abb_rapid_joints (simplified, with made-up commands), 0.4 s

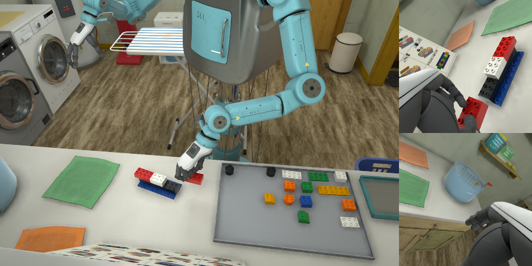R joints 30 45 -18 116 38 -89 30, 476 -308 282, 0 0 -100, 100 0 0, 96, tips 15 -12 123, 21 106 124, 4 106 125. L joints 19 39 -36 95 22 -56 34, 476 271 75, -1 0 -100, -100 6 1, 9, tips 18 -30 107, 18 -63 108, 7 -44 63. Torso joints 508. Base. Camera 823 729 794, -48 -56 -68, -73 68 -5
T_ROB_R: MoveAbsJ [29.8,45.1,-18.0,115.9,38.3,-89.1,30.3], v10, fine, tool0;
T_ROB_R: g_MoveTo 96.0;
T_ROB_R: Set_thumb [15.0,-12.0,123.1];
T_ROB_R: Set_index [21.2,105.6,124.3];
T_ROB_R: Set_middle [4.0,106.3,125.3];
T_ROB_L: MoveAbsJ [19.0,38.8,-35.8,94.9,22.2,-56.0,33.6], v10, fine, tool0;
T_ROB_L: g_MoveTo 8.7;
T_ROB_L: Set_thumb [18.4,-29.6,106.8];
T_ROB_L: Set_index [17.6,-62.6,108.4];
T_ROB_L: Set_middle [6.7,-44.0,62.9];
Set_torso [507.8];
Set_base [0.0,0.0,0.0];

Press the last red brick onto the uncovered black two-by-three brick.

T_ROB_R: MoveAbsJ [29.7,45.1,-17.9,115.9,38.4,-89.1,30.3], v10, fine, tool0;
T_ROB_L: MoveAbsJ [27.4,30.3,-39.2,83.8,22.1,-54.5,28.7], v200, fine, tool0;
T_ROB_L: g_MoveTo 0.0;
T_ROB_L: Set_thumb [18.1,-39.4,101.7];
T_ROB_L: Set_index [19.7,-50.6,102.3];
T_ROB_L: Set_middle [6.7,-44.1,62.8];
Set_base [-0.1,0.1,0.0];
